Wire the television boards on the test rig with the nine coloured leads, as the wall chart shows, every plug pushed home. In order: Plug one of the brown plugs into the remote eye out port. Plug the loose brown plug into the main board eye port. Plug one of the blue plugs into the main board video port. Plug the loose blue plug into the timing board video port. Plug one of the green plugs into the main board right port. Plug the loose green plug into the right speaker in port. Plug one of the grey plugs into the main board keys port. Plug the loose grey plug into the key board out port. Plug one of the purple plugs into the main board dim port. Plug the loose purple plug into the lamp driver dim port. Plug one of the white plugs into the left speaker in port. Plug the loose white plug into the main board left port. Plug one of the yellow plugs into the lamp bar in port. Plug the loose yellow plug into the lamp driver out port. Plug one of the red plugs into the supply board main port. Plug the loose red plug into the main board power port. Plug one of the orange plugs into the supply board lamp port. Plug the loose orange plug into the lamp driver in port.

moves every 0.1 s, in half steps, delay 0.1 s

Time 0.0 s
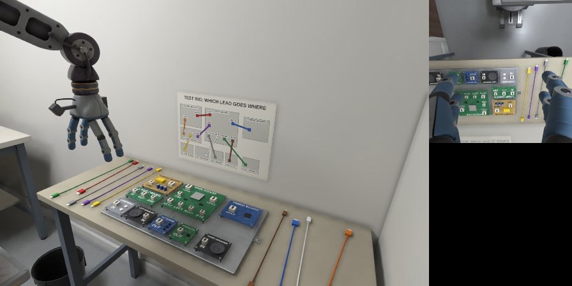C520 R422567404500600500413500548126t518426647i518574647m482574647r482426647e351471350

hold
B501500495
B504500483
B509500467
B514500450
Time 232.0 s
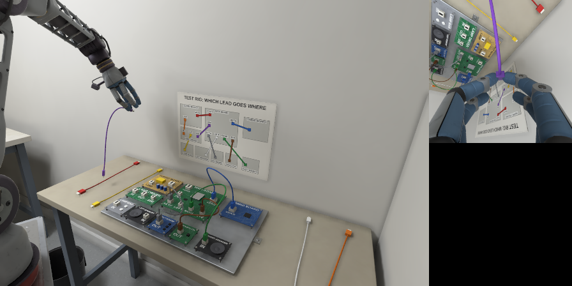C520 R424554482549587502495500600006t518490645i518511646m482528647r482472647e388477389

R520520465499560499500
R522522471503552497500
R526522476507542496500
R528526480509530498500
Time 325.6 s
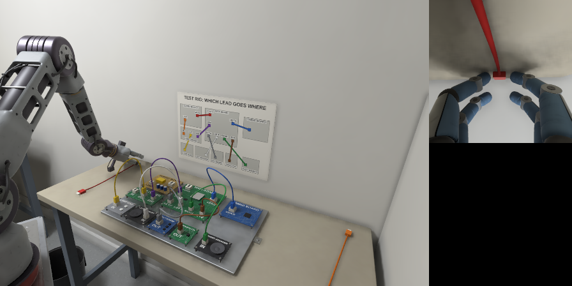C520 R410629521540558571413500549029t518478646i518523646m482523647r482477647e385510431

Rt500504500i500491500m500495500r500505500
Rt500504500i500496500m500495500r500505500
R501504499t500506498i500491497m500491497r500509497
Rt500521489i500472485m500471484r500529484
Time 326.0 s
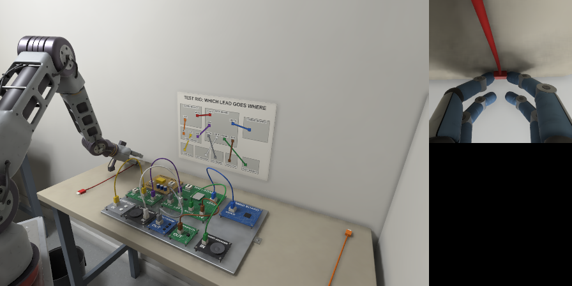C520 R410629522540558571413499549018t518484647i518517647m482515647r482485647e385510431

Rt500533480i500456470m500458469r500542469
Rt500532480i500456470m500465473r500535473
Rt500531482m500467476r500534476
Rm500467476r500534476
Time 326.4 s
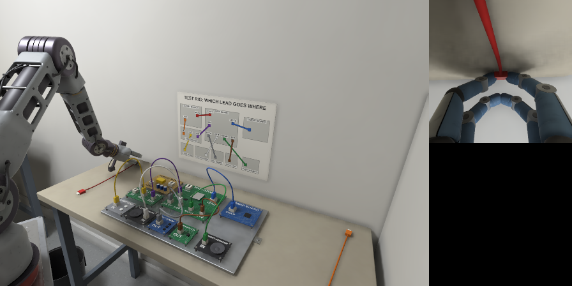C520 R410629522540558571413499549013t518487645i518516645m482505642r482495642e385510431

Ri500455470m500466475r500534475
Ri500456470
Rt500530482i500456471m500467476r500533475
Rt500529483i500457472m500467477r500532476
Rm500468477
Rr500532477
Rt500533480i500453466m500463471r500537471
R500504500t500534478i500452464m500462469r500538469
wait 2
Rm500499500r500501500
Rm500516504r500484504
Rm500516504
Rm500516503r500484503
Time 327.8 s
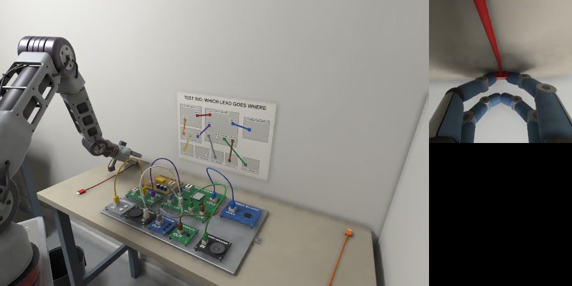C520 R410630522540558571413499549013t518487645i518516645m482507643r482493644e385510431

Rm500510501r500489501
Rr500494501
hold
hold
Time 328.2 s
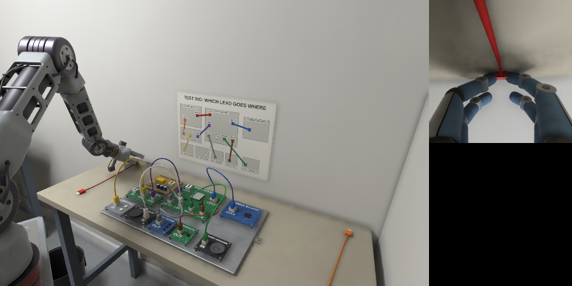C520 R410630522540558571413499549013t518487645i518516645m482523646r482477646e385510431

hold
R500496497
R497486494500500500500
R496468493503500500500
R495452488504500502500
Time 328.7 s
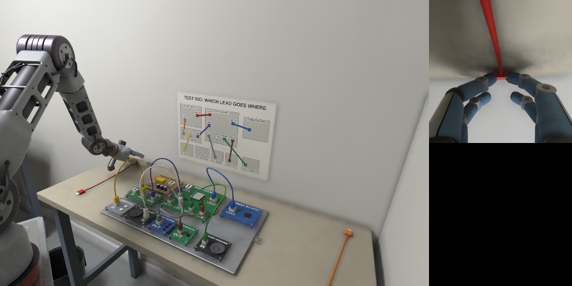C520 R410628521540558571413499549013t518487645i518516645m482524646r482476647e385509430

R496430487507496507500
R495414486506492516500
R496402484503488527500
R497396481497484538500
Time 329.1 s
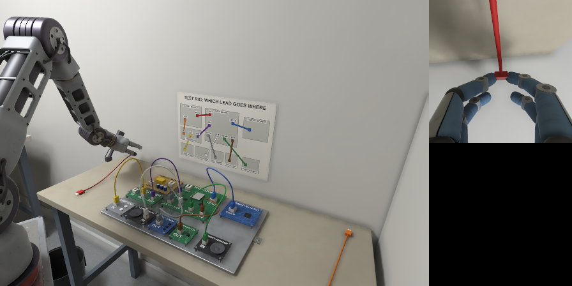C520 R409613519533557575412491546013t518487645i518516645m482524646r482476647e386500422

R497386476486484538500
R497378470476484530500
R491380470472486520500
R493390469474488516500
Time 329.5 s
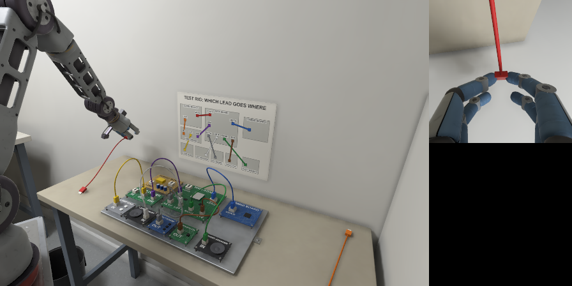C520 R407590514511570571411475538013t518487645i518516645m482524646r482476647e392484402

R490406471474490510500
R490420474476492506500
R491440478475496499500
R492452483473502492500
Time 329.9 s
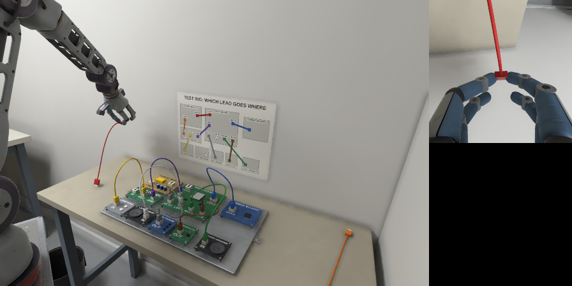C520 R405573507502581558410476537013t518487645i518516645m482524646r482476647e392477389

R495466486472512485500
R496474484474520483500
R501480480476530486500
R507484475479538489500
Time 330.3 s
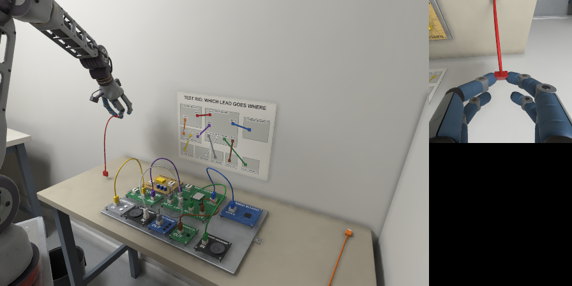C520 R404566503515590541413492548013t518487645i518516645m482524646r482476647e389476388

R511488468480546494500
R514490460483552499500
R520494454489558502500
R525496450493562504500
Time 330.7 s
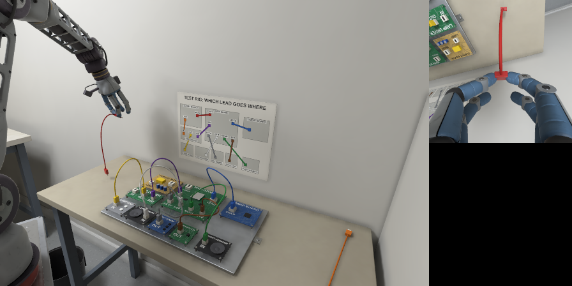C520 R407564496528593523433502574013t518487645i518516645m482524646r482476647e387477390

R529500454497560506500
R533504462501558504500
R535512470503554500500
R536520477504550496500
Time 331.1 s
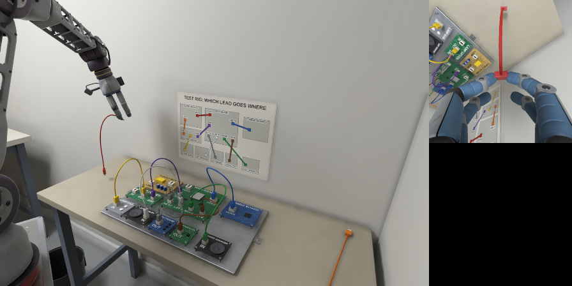C520 R414564487531594509468501595013t518487645i518516645m482524646r482476647e388477390

R539526483505544493500
R540532487505538490500
R543536488500534489500
R544538486500532489500
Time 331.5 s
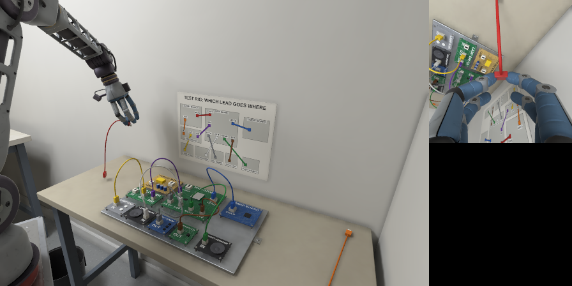C520 R422570483538593502497499600013t518487645i518516645m482524646r482476647e390478392

R547540481498530491500
R551542475499526496500
R554542467498526504500
R557542461499524514500
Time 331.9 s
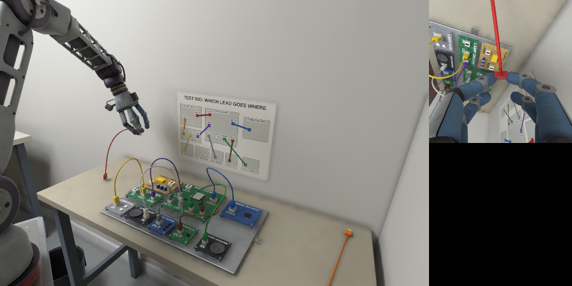C520 R432578479541591493517500598013t518487645i518516645m482524646r482476647e392481397

R563546459503524524500
R567550457507524534500
R568556459513524540500
R569562466517522545500
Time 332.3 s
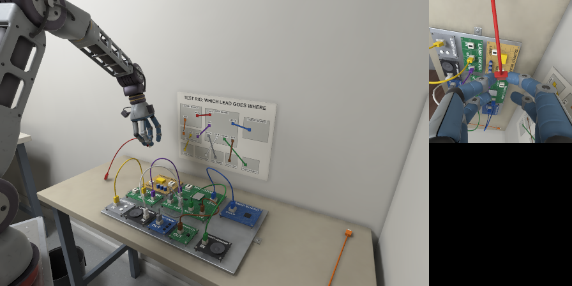C520 R444588471522597490534502594013t518487645i518516645m482524646r482476647e401482397

R565568470519520547500
R560572477522518550500
R553572481526514552500
R547570484529510552500
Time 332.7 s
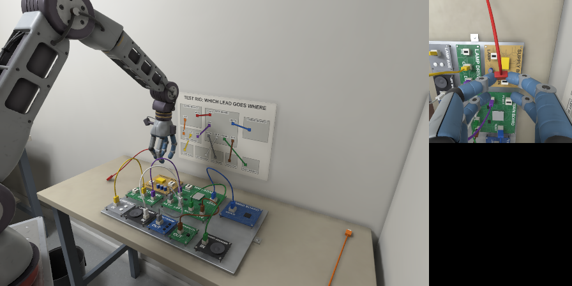C520 R456601465488599502546503589013t518487645i518516645m482524646r482476647e417486397

R537564487531506548500
R530558491531504542500
R523550492527504532500
R517542495520504525500
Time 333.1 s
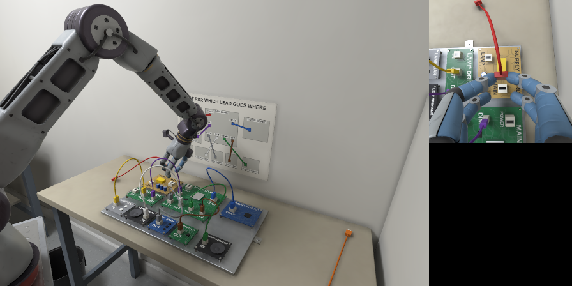C520 R463614463458588522548501587013t518487645i518516645m482524646r482476647e435496398

R510530496512502516500
R507522499
R503514497
R501510499
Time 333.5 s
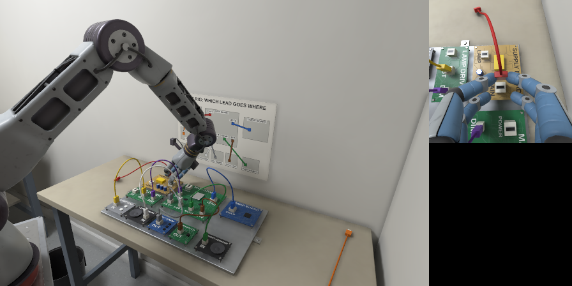C520 R465620463451582529550499587013t518487645i518516645m482524646r482476647e444502398

hold
hold
hold
hold
R503502497497500497500
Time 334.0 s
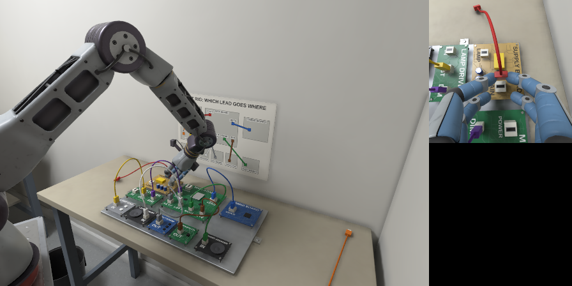C520 R465620463451582529550499587013t518487645i518516645m482524646r482476647e445503399

R507504496496500496500
R509504495496500493500
R509504495496500493500
R507504493496498493500
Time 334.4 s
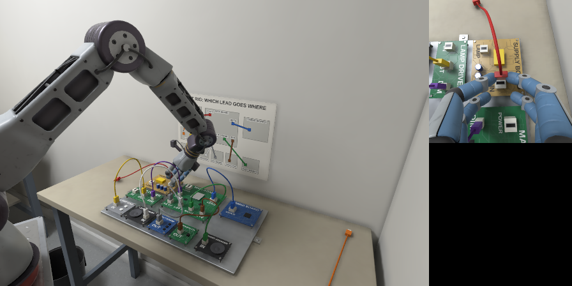C520 R466621462454584527550499587013t518487645i518516645m482524646r482476647e444503399

R506506495496498496500
R504506496497500497500
R501508499499500499500
R500508500
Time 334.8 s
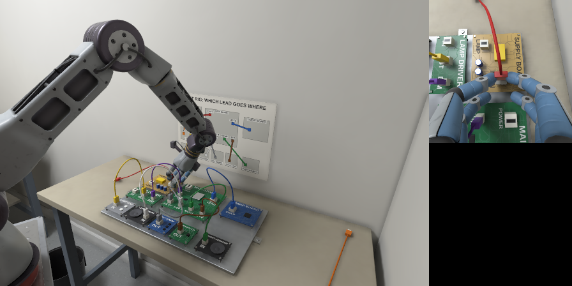C520 R467622461456586525549500587013t518487645i518516645m482524646r482476647e444502399

R500508500
R500506500497500494500
R501506499495500488500
R500506500492500486500
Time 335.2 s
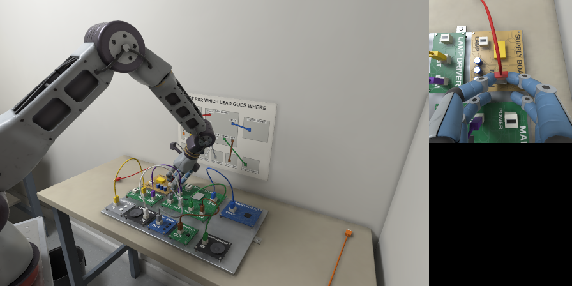C520 R467624461458588524549500587013t518487645i518516645m482524646r482476647e444503399

R501508499492500486500
R500510500491500487500
R501512499491500487500
R501512499491500484500
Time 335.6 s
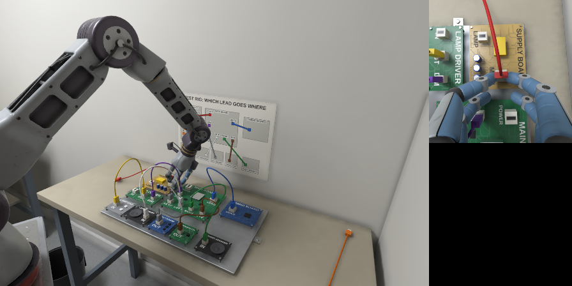C520 R468624461466592519549500587013t518487645i518516645m482524646r482476647e441501400

R500512500491500484500
R499512501492500486500
R500514500493500490500
R500514500
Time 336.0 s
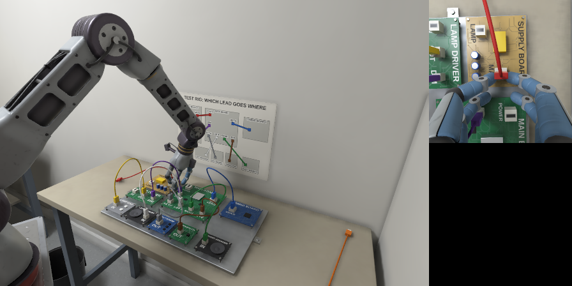C520 R468625460475596515549499587013t518487645i518516645m482524646r482476647e437499401

R500516500
R500520500
R500522500
R500524500
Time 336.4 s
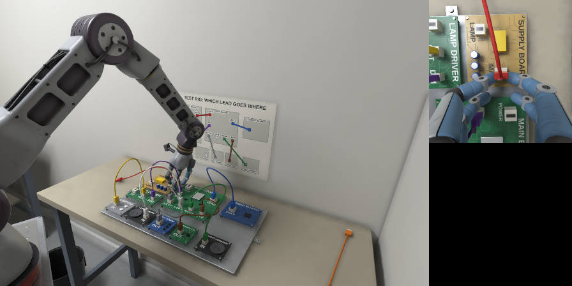C520 R468625460476596514549499587012t518487645i518516645m482524646r482476647e437499401

R500526500
hold
R500522500
R499510499
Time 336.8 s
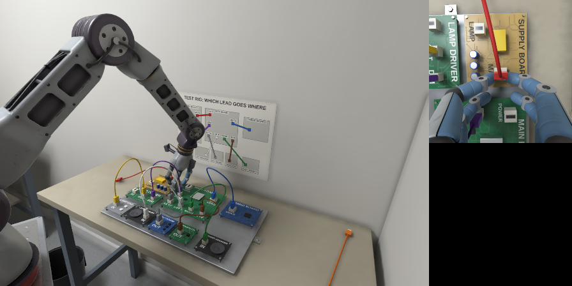C520 R468626461475596515549499587012t519487645i518515644m482524646r482476647e437500402

R497502500
R497500500
hold
hold
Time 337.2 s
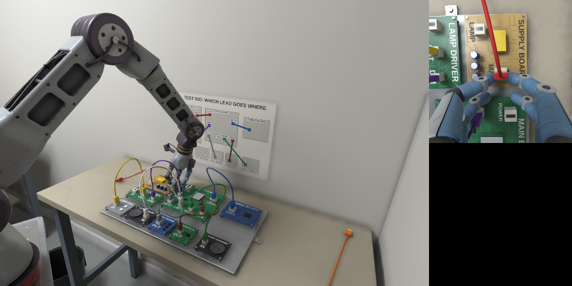C520 R468625461476596514549500587013t518487645i518516645m482524646r482476647e437499401

Rt500494501i500491498m500499501r500501500
Rt500486502i500510503
Rt500485502i500512503
Ri500513502m500499500
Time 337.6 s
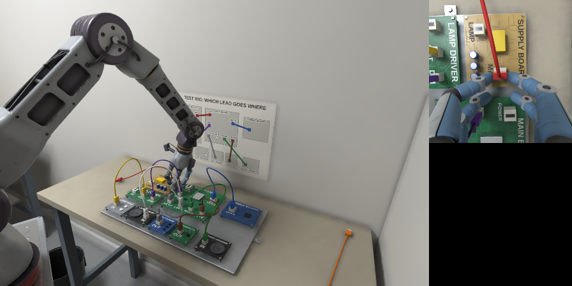C520 R468625461476596514549500587023t518479646i518518646m482524647r482476647e437499401

R503492500t500499500i500505500
R509474498t500504500i500499500
R513448493500502500500i500496500
R513424491501504499500i500497500
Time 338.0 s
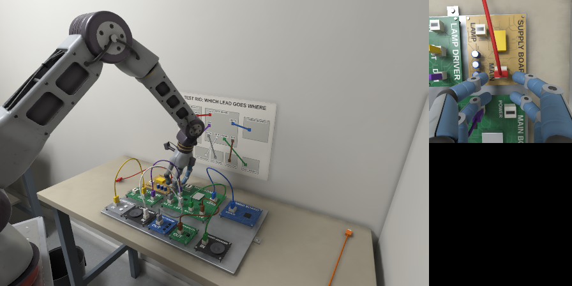C520 R469622460476596514549500587035t518475647i518526647m482523647r482477647e436498401

R509400489503510497500
R500376492507520496500
R490360495510528496500
R482356498512534495500
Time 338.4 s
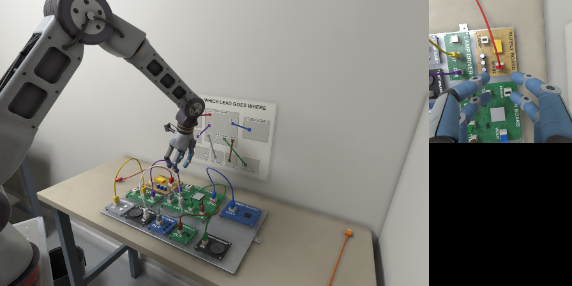C520 R470601459480596519557496582031t518477647i518524647m482523647r482477647e430489392

R466372501510546502500
R447394505506564516500
R430436510500578530500
R422480515490582539500
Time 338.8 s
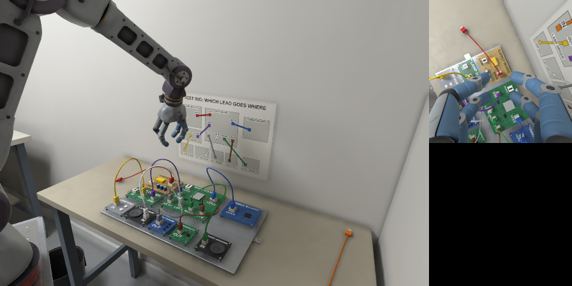C520 R462576459484594531583495556031t518477647i518524647m482523647r482477647e416477378

R419516518481582547500
R418528521478582550500
R417530522474582548500
R417528525471580548500
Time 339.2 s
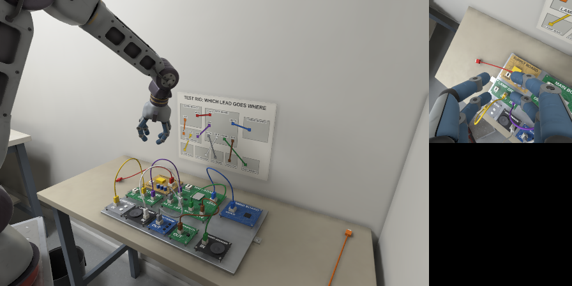C520 R445578463473591531596528501031t518477647i518524647m482523647r482477647e411475377

R418528526465580548500
R421526527464578547500
R421526529460578545500
R422526531459578544500
